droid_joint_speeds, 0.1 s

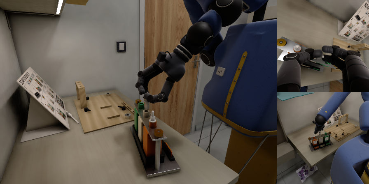R joints 146 -8 -113 126 -67 4 -81, 595 131 223, 63 -15 -76, 32 -84 43, 0, tips 0 -12 159, 15 6 158, -15 8 160. Torso joints 557. Base. Camera 701 615 401, -17 -93 -31, -98 18 0

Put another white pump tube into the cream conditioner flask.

[-0.13, -0.12, -0.09, 0.03, 0.02, -0.17, 0.14, 1.00, 0.000, 0.000, 0.000, 0.000, 0.000, 0.000, 0.000, 0.000, 0.000, 0.011, 0.000, 0.000, 0.00]
